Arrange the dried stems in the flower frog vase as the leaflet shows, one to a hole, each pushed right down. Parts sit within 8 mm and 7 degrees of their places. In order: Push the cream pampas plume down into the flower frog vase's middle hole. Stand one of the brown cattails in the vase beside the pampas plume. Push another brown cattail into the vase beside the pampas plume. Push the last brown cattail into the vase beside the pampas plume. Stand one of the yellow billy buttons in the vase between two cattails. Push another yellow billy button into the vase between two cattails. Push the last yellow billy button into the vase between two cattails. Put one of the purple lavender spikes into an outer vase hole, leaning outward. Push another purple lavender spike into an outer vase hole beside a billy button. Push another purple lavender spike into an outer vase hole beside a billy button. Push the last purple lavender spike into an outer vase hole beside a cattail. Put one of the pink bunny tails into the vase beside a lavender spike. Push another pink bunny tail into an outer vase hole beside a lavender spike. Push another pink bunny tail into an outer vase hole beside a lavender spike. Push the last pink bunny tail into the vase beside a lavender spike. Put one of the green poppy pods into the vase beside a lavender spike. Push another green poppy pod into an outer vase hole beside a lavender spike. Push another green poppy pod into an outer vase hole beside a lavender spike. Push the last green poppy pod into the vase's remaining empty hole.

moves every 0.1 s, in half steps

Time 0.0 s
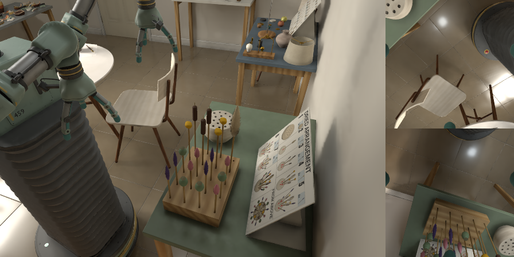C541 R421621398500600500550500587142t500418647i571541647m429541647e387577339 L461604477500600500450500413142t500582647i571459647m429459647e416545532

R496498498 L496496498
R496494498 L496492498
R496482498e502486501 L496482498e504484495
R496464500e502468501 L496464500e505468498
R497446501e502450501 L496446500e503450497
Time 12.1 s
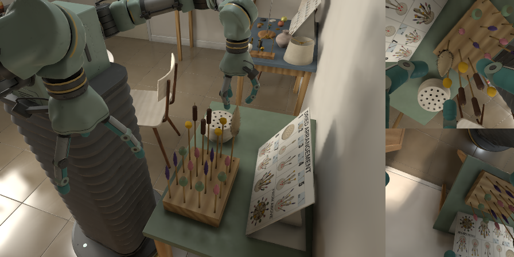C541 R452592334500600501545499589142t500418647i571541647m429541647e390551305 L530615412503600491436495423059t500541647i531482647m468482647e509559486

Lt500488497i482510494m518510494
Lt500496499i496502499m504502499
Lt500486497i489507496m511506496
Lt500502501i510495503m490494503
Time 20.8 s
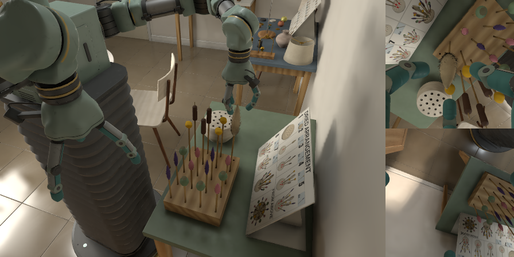C541 R451592331500600500545500589142t500418647i571541647m429541647e388551304 L532625414502599490436494423054t500535647i530482647m470482647e510565488

L498582504
L497558503t500495500i496502500m504503500
L497532503t500495500i495502500m504502500
Lt500499500i499500500m501500500
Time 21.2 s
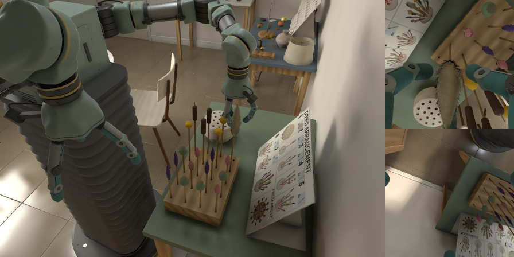C541 R451592331499600500545500589142t500418647i571541647m429541647e388551304 L532637414502599490436494423043t500529647i526485647m474485647e511571488

Lt500495498i494503498m506503498
Lt500496500i497502500m503502500
Lt500496500i496502500m504502500
R499498502 Lt500497501i498502501m503502501
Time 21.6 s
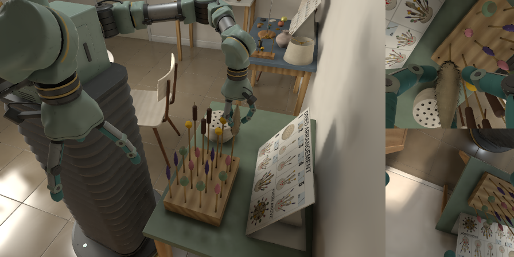C541 R451592331500600500545500589142t500418647i571541647m429541647e388551304 L532637414503599490436494423034t500524646i522487646m478487646e511572488

Lt500496500i496502500m503502500
Lt500495500i496502500m504502500
Lt500495500i496502500m504502500
Lt500495500i496502500m504502500
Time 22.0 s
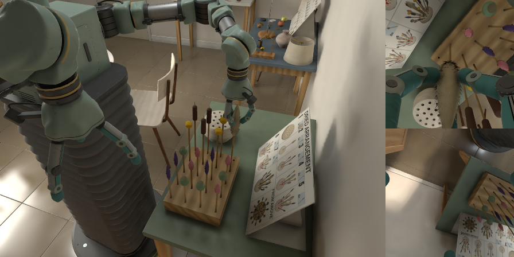C541 R451592331500600500545500589142t500418647i571541647m429541647e388551304 L532637414503599490436494423025t500519647i518489647m482489646e511572488

Lt500495500i496503500m504502500
Lt500497498i496502498m504502498
Lt500494496i491506495m509506495
Lt500489494i485509491m514509491
Lm514509492
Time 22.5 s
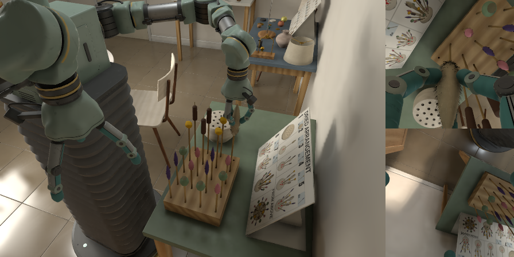C541 R451592331500600500545500589142t500418647i571541647m429541647e388551304 L532637414503599490436494423020t500517646i516491646m484491646e511572488

Lm514507493
hold
hold
L496464498
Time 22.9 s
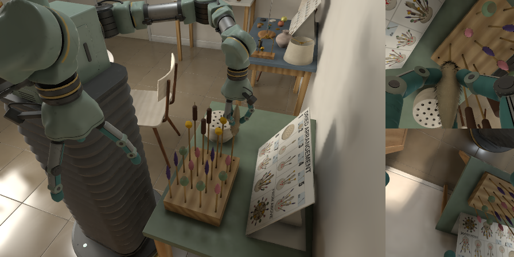C541 R451592331500600500545500589142t500418647i571541647m429541647e388551304 L531637414502599490436494423020t500517646i516491646m484491646e511572488

L493432495
L492406492
L491402496
L493414510500496500500
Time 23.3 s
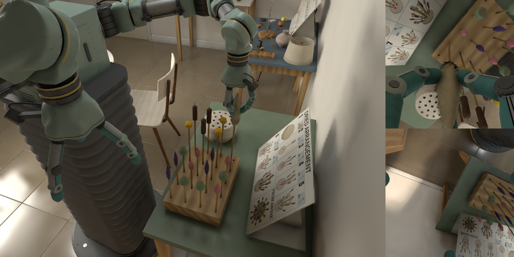C541 R451592331500600500545500589142t500418647i571541647m429541647e388551304 L531624413503599490436494423020t500517646i516491646m484491646e510565488

L497430533500492500500
L502444572501488498500
L505450606499486497500
L503456632499484497500
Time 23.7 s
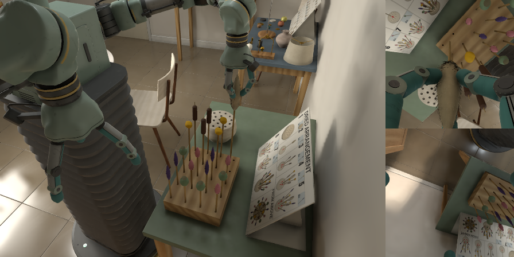C541 R451592331500600500545500589142t500418647i571541647m429541647e388551304 L531614424504599490441494419020t500517646i516491646m484491646e508559496

L502460644499484497500
L496466648501484498500
L494470647500482500500
L489474648502480501500
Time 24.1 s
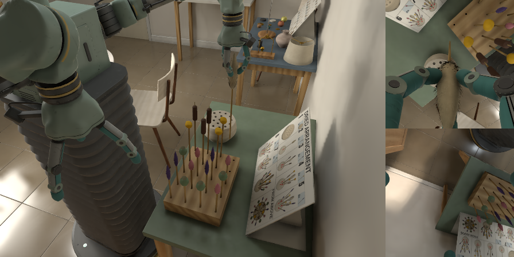C541 R451592332500600500545500589142t500418647i571541647m429541647e388551304 L531609448506599490449494414020t500517646i516491646m484491646e503557517

L486480646501478503500
L480492644502478505500
L475506635501478507500
L476518613501482507500
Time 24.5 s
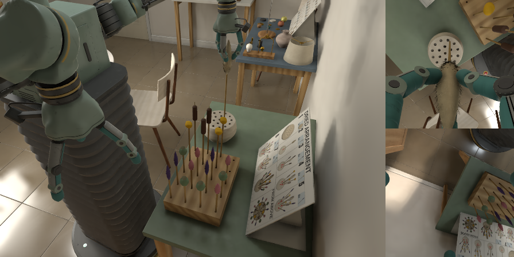C541 R451592332500600500545500589142t500418647i571541647m429541647e389551304 L528609470505599491460494409020t500517646i516491646m484491646e494559536

L478522588502486505500
L484516554
L489508526
hold
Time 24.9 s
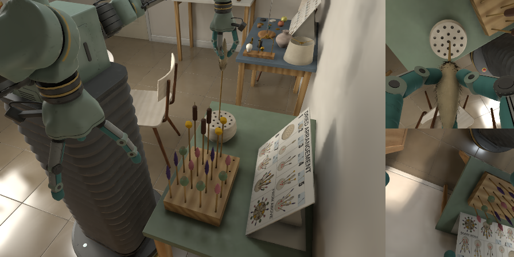C541 R451592332499600500545500589142t500418647i571541647m429541647e389551305 L526611479504600492464494407020t500517646i516491646m484491646e489563544

hold
hold
hold
hold
L502504505
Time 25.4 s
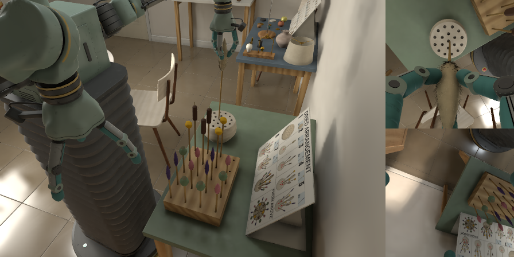C541 R451592332499600500545500589142t500418647i571541647m429541647e389551305 L526611479504600492464494407020t500517646i516491646m484491646e488563545

L506510507
L502518505
L497522501
L491530496
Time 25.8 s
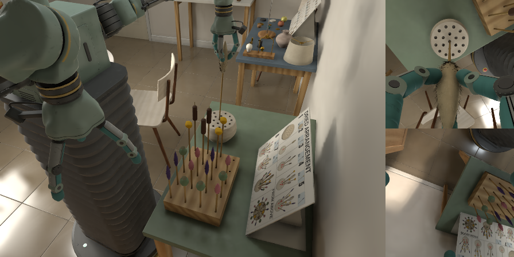C541 R451592332499600500545500589142t500418647i571541647m429541647e389551305 L527615480503600492464494407020t500517646i516491646m484491646e488564545

L487540495
L487550495
L490552498
L494538499
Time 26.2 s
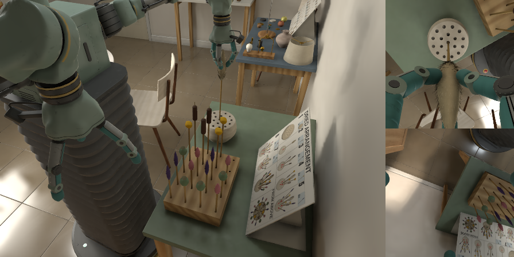C541 R451592332499600500545500589142t500418647i571541647m429541647e389551305 L525623479504600492464494407020t500517646i516491646m484491646e489567546

hold
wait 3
L497500501t500494498i493504497m507504497
Lt500499500i499500500m501500500
Lt500502500i501499500m499499500
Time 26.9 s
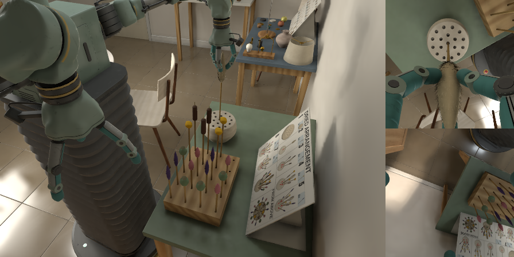C541 R451592332500600500545500589142t500418647i571541647m429541647e389551305 L525624479504600492464494407022t500518646i517490646m483490646e488568546

Lt500503500i502499500m498499500
Lt500504500i503498500m497498500
Lt500506500i504497500m495497500
Li504498500
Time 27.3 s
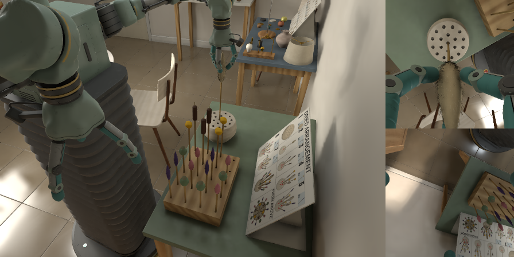C541 R451592332499600500545500589142t500418647i571541647m429541647e389551305 L525625479504600492464494407031t500523646i520488646m479488646e488568546

hold
hold
Lt500501500
L498478499t500504500i503498500m497499500
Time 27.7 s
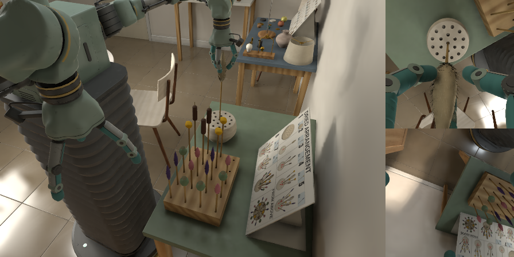C541 R451592332499600500545500589142t500418647i571541647m429541647e389551305 L525625479504600492464494407036t500526646i522487646m477487646e488568546

L498446499
L498410499
L497380501
L493380497500508500500t500496500i497502500m504502500
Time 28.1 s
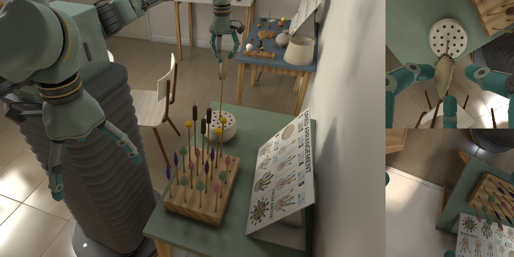C541 R451592332499600500545500589142t500418647i571541647m429541647e389551305 L526611480504600492464494407042t500529646i525486646m475486646e488564545

L487404490501522498500
L478444480503536499500t500496500
L469480470503546497500t500499500i500500501m500499500
L463508460503550497500t500496499i495502499m504502499
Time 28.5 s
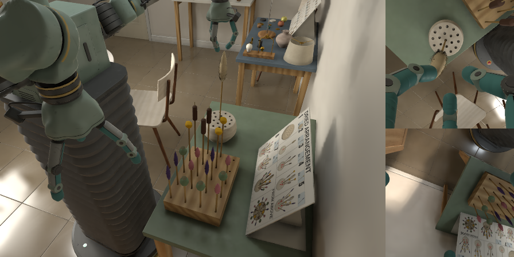C541 R451592332500600500545500589142t500418647i571541647m429541647e389551305 L522602476503600492447495415034t500525646i523487647m478487646e489559543

L455524453503552497500t500498500i498501500m502501500
L451536447503552499500t500497499i495503498m504503499
L449546441503552499500t500500501i500500501m500500501
L446550438503550499500t500497499i495503498m504502498
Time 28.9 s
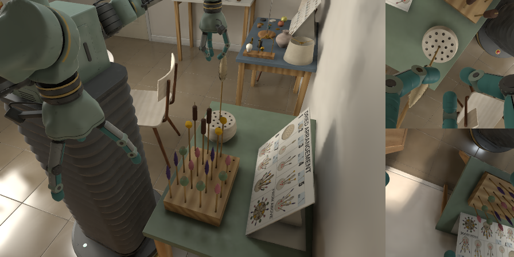C541 R451592332499600500545500589142t500418647i571541647m429541647e389551305 L515608467502600494425498434028t500522646i519489646m481489646e492559539

L447556436503550499500t500501501i501499501m499499501
L447556436503550499500
L449558435502552501500
L451558438502552501500e535508439
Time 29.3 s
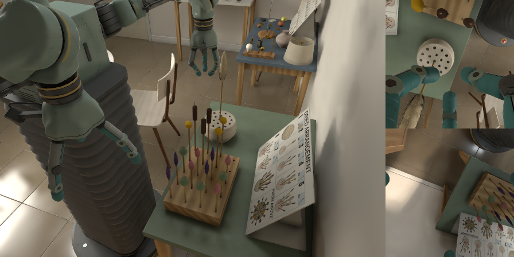C541 R451592332499600500545500589142t500418647i571541647m429541647e389551305 L507618457501600495409499458029t500523647i519489646m481489647e497560531

L452558438502552501500
L453556441502550501500
L456554444502550501500
L461552449502544501500
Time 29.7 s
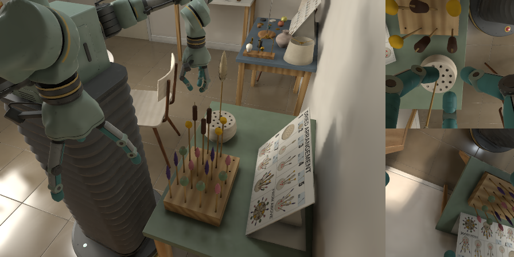C541 R451592331499600500545500589142t500418647i571541647m429541647e389551305 L500627447499600497401499485029t500523647i519488646m480489647e503562521

L467546455502538501500
L475534467500526500500
L484520482
hold
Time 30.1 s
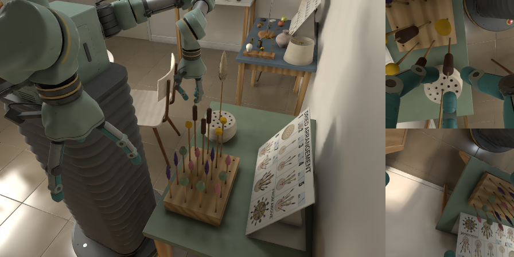C541 R451592331499600500545500589142t500418647i571541647m429541647e389551305 L497633442499600497400499499029t500523647i519488646m480489647e506564513

hold
hold
hold
L504514506501500503500
L509536510
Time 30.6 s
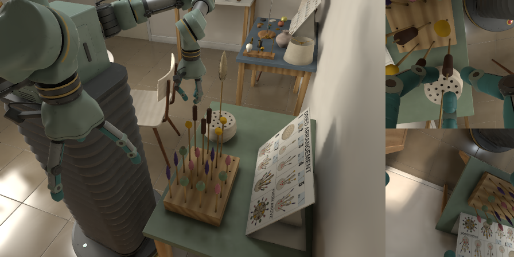C541 R451592331500600500545500589142t500418647i571541647m429541647e389551305 L497634442499600497400499499029t500523647i519488646m480489647e506565513

L509568510
L503594508t500497500i498502500m502501500
L500598504t500496498i496503498m504503498
L498586504t500498500i498501500m502501500
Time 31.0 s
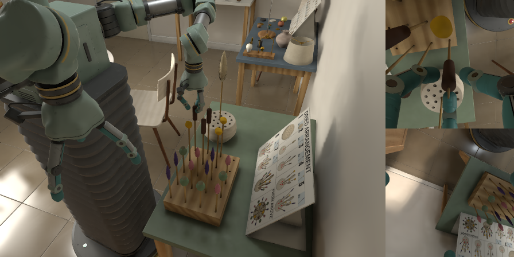C541 R451592331500600500545500589142t500418647i571541647m429541647e389551305 L498647443497600498400497499026t500521646i518490646m482489646e507573513

L497556501t500496499i496502498m505503498
L497528501t500500501i500500501m500500501
Lt500497499i496503499m504503499
Lt500498500i499501501m501501501
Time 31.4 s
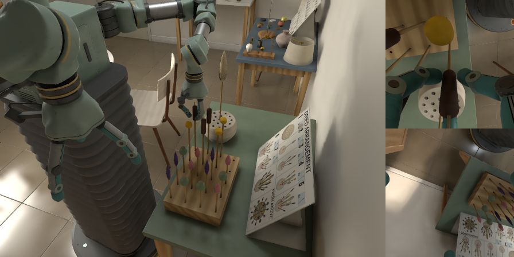C541 R451592331499600500545500589142t500418647i571541647m429541647e389551305 L498654443498600498400498499020t500518646i516491646m484491646e507577512

Lt500496501i497502501m503502501
Lt500497501i498501501m503501501
Lt500496500i496502500m504502500
Lt500498499i497501499m503502499
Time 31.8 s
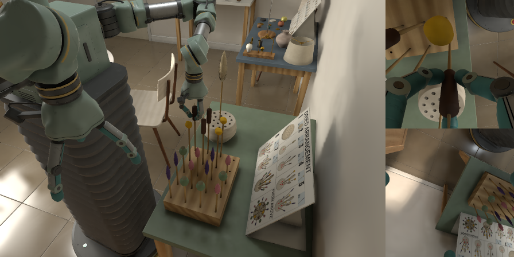C541 R451592331500600500545500589142t500418647i571541647m429541647e389551305 L498654443498600498400498499015t500515647i514492647m487492647e507577512

Lt500494497i491505495m508505495
Lt500489494i486508491m514508491
Lt500488494i485509491m515508491
hold
Li486508492
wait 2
L496466500
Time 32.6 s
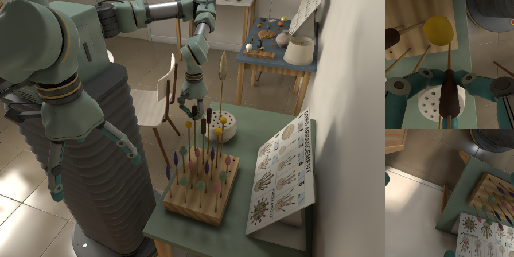C541 R451592331500600500545500589142t500418647i571541647m429541647e389551305 L498654443498600498400498499012t500514646i513493646m488493646e507577512

L494432499
L493406497499500497500
L491398496501498498500
L493410497502488496500
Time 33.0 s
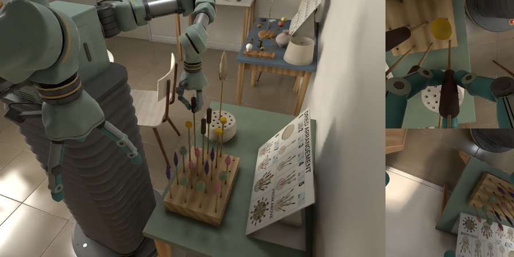C541 R451592331499600500545500589142t500418647i571541647m429541647e389551305 L497642443499600497400498499012t500514646i513493646m488493646e507570513

L498426499504476495500
L509444508505464493500
L520456519506456492500
L532464531506452492500
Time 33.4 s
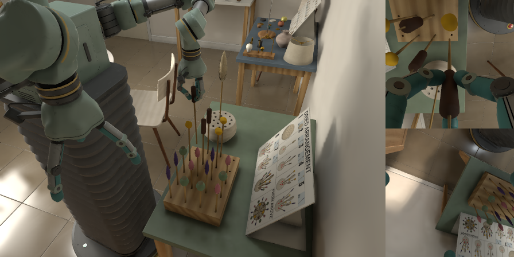C541 R451592331500600500545500589142t500418647i571541647m429541647e389551305 L498632443502600500402502483012t500514646i513493646m488493646e506564513

L539468541508452492500
L544472545508452492500
L548474546508452492500
L549480547509452493500
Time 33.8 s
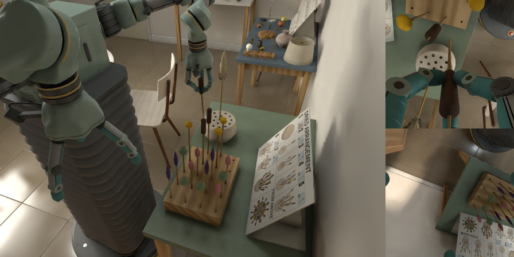C541 R451592332500600500545500589142t500418647i571541647m429541647e389551305 L505627450505600505410507457012t500514646i513493646m488493646e504561517

L550486545511452494500
L549496543511452494500
L548504540509454493500
L545514537509462493500
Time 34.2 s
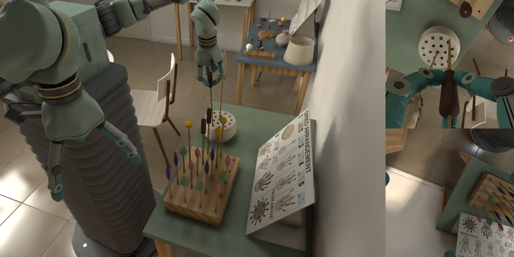C541 R451592331500600500545500589142t500418647i571541647m429541647e389551305 L514626457506599512425513436012t500514646i513493646m488493646e503560520

L539520532507470494500
L526516522
hold
hold
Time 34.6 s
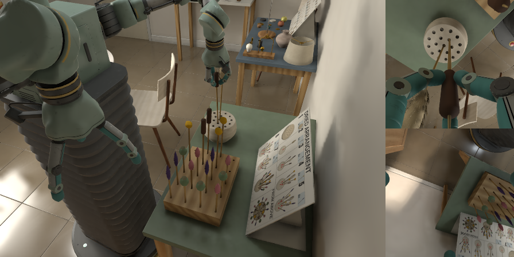C541 R451592332499600500545500589142t500418647i571541647m429541647e389551305 L519629461507599516434516427012t500514646i513493646m488493646e503562521

L499498502
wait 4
L498498499
hold
hold
L496504505
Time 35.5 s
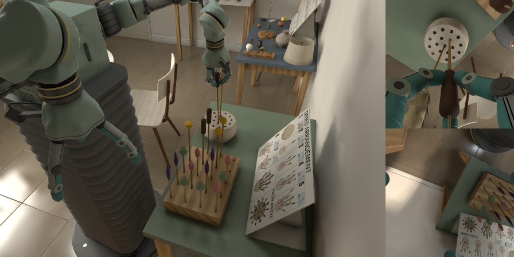C541 R451592331500600500545500589142t500418647i571541647m429541647e389551305 L519629461507598516434516427012t500514646i513493646m488493646e503562521

L493510510
L495516513
L497522512
L499532513
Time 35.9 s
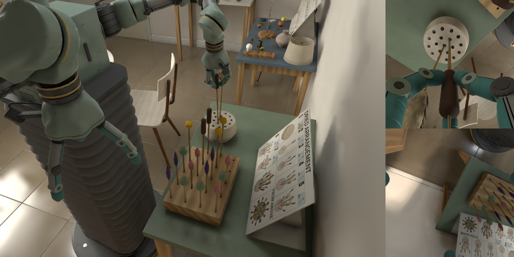C541 R451592332500600500545500589142t500418647i571541647m429541647e389551305 L519632463507598516434517427012t500514646i513493646m488493646e502563522

L499542513
L501550513
L502552512
L501538509
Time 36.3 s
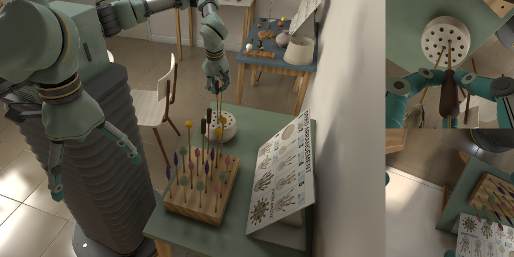C541 R451592331500600500545500589142t500418647i571541647m429541647e389551305 L519641464507598516434516427012t500514646i513493646m488493646e503568523

Li487509492
hold
hold
hold
hold
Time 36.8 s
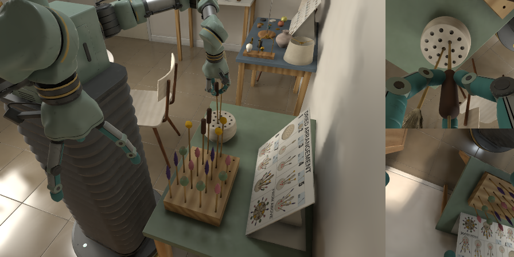C541 R451592331500600500545500589142t500418647i571541647m429541647e389551305 L519642465507598516434517427012t500514646i513493646m488493646e503569523

Lt500495497i493504496m507504496
Lt500500501i499500500m501500500
Lt500502500i501499500m499499500
Lt500503500i502499500m498499500
Lt500503499i503499500m497498500
Li502499500
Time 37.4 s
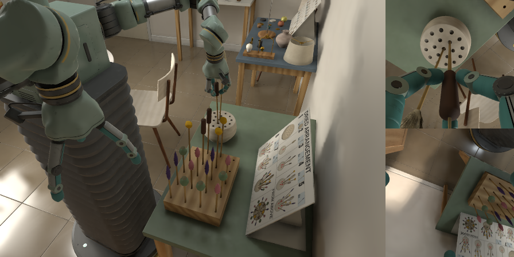C541 R451592331499600500545500589142t500418647i571541647m429541647e389551305 L520642465507598516434517427018t500517646i515492646m486492646e503569523

hold
Lt500501500i501499500m498499500
L496480498t500504500i503497500m496498500
L494452493m496498500
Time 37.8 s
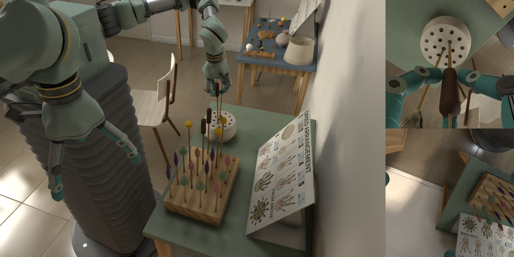C541 R451592332499600500545500589142t500418647i571541647m429541647e389551305 L520642465507598516434516427023t500519646i517491646m483490646e503569523

L493418486i503498500
L493390482
L489386480499508502500
L489402480498520506500
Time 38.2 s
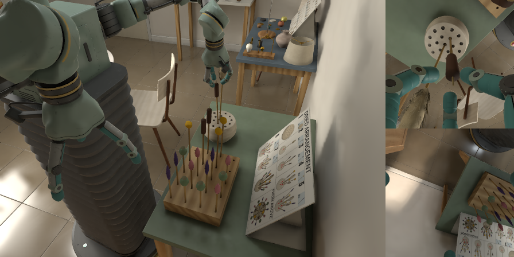C541 R451592332499600500545500589142t500418647i571541647m429541647e389551305 L519628462507599516433516427029t500522646i520489646m480489646e502561522

L488432477494534508500
L486462472492542509500
L484486465492546509500
L481504457492546509500
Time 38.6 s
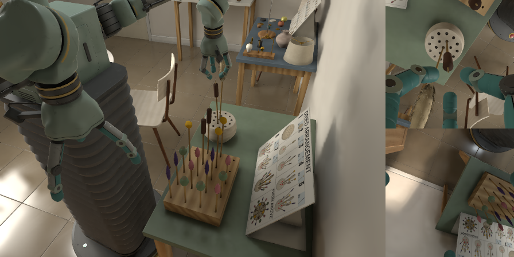C541 R451592331500600500545500589142t500418647i571541647m429541647e389551305 L517619458505599511419510442029t500522646i520489646m480489646e501557521

L477518451492546509500
L475526446491546507500
L474532443491546507500
L474536443491546507500
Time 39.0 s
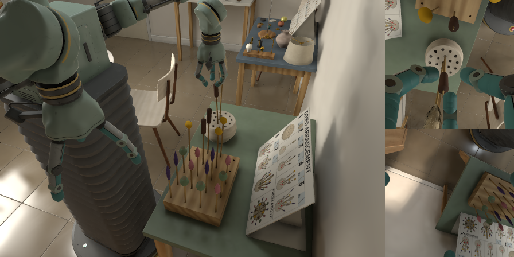C541 R451592331499600500545500589142t500418647i571541647m429541647e389551305 L514623449503600505407504464029t500522646i520489646m480489646e504559516

L475536446491546507500
L479536452491546507500
L486536461491540505500
L492536468492532503500
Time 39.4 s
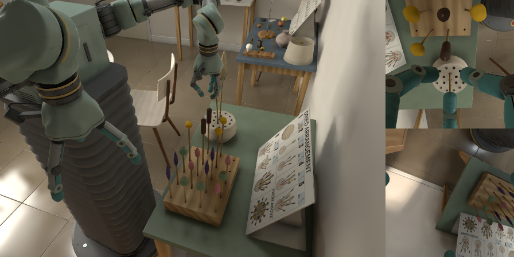C541 R451592331500600500545500589142t500418647i571541647m429541647e389551305 L510629440500600500401500489029t500522646i520489646m480489646e506562510

L496530479495522502500
hold
L499508497497506501500
hold
